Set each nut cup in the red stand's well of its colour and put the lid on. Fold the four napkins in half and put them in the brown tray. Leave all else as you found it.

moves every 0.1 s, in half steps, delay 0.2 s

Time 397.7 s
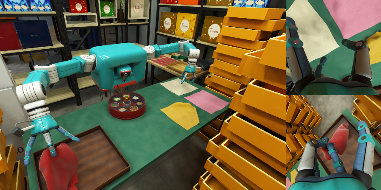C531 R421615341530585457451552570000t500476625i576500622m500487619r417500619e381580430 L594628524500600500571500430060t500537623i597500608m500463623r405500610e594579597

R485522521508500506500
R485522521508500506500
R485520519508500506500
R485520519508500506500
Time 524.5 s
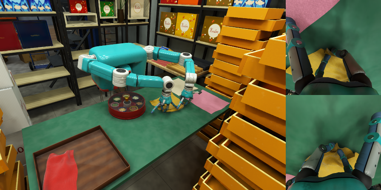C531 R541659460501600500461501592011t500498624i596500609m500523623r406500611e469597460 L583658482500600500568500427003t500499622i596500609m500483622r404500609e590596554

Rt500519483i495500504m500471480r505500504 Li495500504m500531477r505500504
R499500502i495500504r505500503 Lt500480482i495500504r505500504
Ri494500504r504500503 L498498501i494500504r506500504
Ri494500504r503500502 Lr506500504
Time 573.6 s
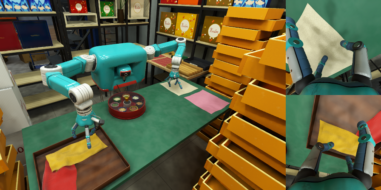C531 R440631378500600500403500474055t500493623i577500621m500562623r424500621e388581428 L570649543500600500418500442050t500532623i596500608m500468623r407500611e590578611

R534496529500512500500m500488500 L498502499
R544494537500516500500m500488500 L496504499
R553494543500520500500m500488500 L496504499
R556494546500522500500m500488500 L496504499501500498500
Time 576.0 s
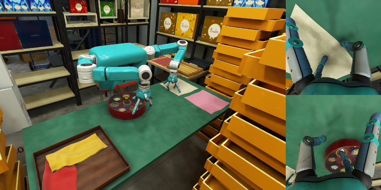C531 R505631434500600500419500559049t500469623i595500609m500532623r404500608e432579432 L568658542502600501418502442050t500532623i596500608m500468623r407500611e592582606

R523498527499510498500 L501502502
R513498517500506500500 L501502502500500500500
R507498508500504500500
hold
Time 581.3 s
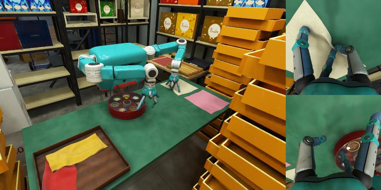C531 R512631441500600500427500568049t500469623i595500609m500532623r404500608e440579435 L572657544502600501418502442000t500515625i576500622m500503624r419500620e591581610

L478486484
L476490482
L473494481
L471496481
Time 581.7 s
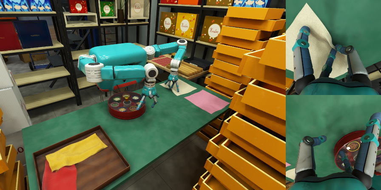C531 R512631441500600500427500568049t500469623i595500609m500532623r404500608e440579435 L568655541500600500418500442000t500515625i575500622m500503624r419500620e592581607

L471496480
L473496479498500501500
L476496482
L477496486
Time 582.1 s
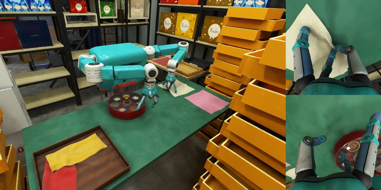C531 R512631441500600500427500568049t500469623i595500609m500532623r404500608e440579435 L562654536500600500418500442000t500515625i575500622m500503624r419500620e594584600

L483496491
L489498493
L495498497e498496488
L496498499
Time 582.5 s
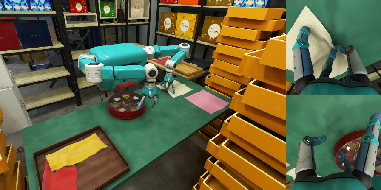C531 R512631441500600500427500568049t500469623i595500609m500532623r404500608e440579435 L558654533500600500418500442000t500515625i575500622m500503624r419500620e595586595

hold
hold
hold
L493498496
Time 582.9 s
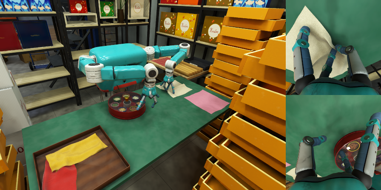C531 R512631441500600500427500568049t500469623i595500609m500532623r404500608e440579435 L557654533500600500418500442000t500515625i575500622m500503624r419500620e595586593

L487498491
L476498484
L470498478
L465496473500498500500
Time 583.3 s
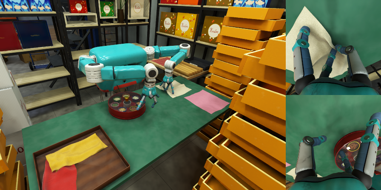C531 R512631441500600500427500568049t500469623i595500609m500532623r404500608e440579435 L555654531500600500418500442000t500515625i575500622m500503624r419500620e595586592

L462496472
L463498474
L463498474500498500500
L462498472
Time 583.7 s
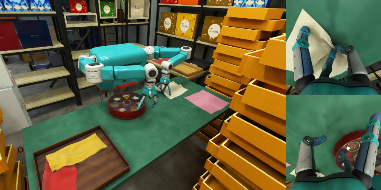C531 R512631441500600500427500568049t500469623i595500609m500532623r404500608e440579435 L548654525500600500419500442000t500515625i575500622m500503624r419500620e596590581

L462498472
L464498469499498498500
L465498469
L467498466498496501500e484504448
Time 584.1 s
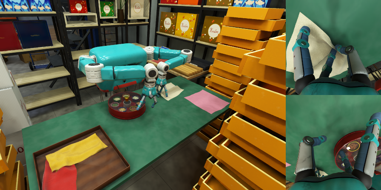C531 R512631441500600500427500568049t500469623i595500609m500532623r404500608e440579435 L540654519500600500419500441000t500515625i575500622m500503624r419500620e594593569

L469498466498494501500
L472498462500492500500
L474498462500490500500
L476498461500490500500
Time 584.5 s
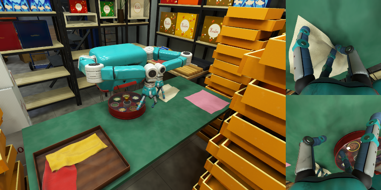C531 R512631441500600500427500568049t500469623i595500609m500532623r404500608e440580435 L533654512500600500422500438000t500515625i575500622m500503624r419500620e591594557

L478498461498490501500
L477498459498490501500
L478498461498490501500
L481498466500490500500
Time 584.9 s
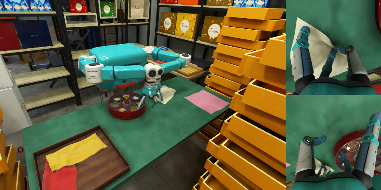C531 R512631441500600500427500568049t500469623i595500609m500532623r404500608e440579435 L528655503500600500427500432000t500515625i575500622m500503624r419500620e587596547

L487498471500492500500
L490498480
L493498490498498499500
L496498495
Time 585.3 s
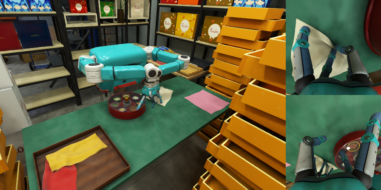C531 R512631441500600500427500568049t500469623i595500609m500532623r404500608e440579435 L525655495500600500431500427000t500515625i575500622m500503624r419500620e582597540

L498496499500498500500
hold
hold
L496498501500506500500
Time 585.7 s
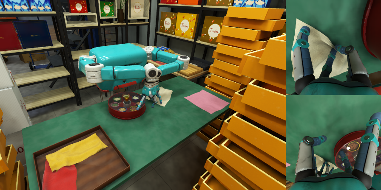C531 R512631441500600500427500568049t500469623i595500609m500532623r404500608e440579435 L524655494500600500432500427000t500515625i575500622m500503624r419500620e581597539

L489500499500512500500
L482500497500518500500
L477498494500522500500
L477498494500524500500
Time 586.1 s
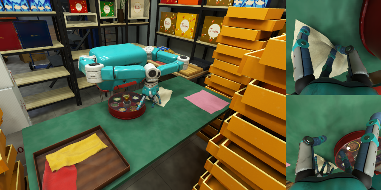C531 R512631441500600500427500568049t500469623i595500609m500532623r404500608e440579435 L522655494500600500428500431000t500515625i575500622m500503624r419500620e581597538

L480498498500520500500
L487498498500514500500
L491498498500510500500
hold
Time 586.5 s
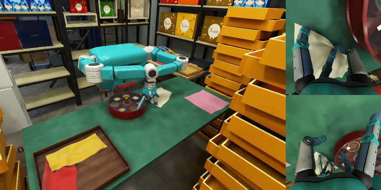C531 R512631441500600500427500568049t500469623i595500609m500532623r404500608e440579435 L518655493500600500418500443000t500515625i575500622m500503624r419500620e578598535

hold
hold
L501496502t500470479i501500500m500536466
L503496503t500483488i507500496m500520483r491500494
L504494505t500504496i514500492m500496496r487500491
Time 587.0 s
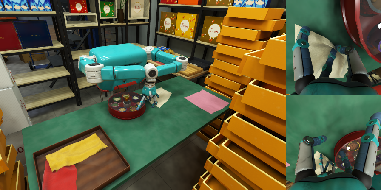C531 R512631441500600500427500568049t500469623i595500609m500532623r404500608e440579435 L518655493500600500416500446000t500515625i575500622m500503624r419500620e577598534

L504494505t500516498i515500490m500469499
L504494505t500518500m500463499r494500495
L506492505i509500493r497500497
L506486507t500505501m500485500r497500497
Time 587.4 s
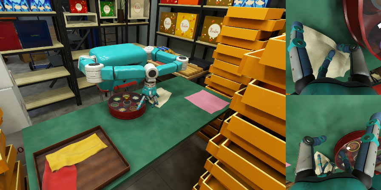C531 R512631441500600500427500568049t500469623i595500609m500532623r404500608e440579435 L519655493500600500416500445021t500524622i589500614m500490622r409500613e578597535

L507480508500498500500r497500497
L510476512500488500500t500499500
L513472515500476500500
L516470520500470500500
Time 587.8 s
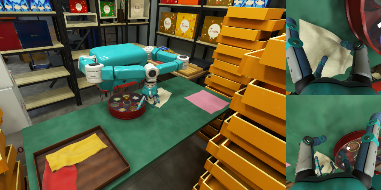C531 R512631441500600500427500568049t500469623i595500609m500532623r404500608e440579435 L520652494500600500417500444051t500533623i596500609m500468623r410500614e579596536

L519470521499466498500m500501500
L523474522499464498500
L524482524500464500500
L526488525500464500500
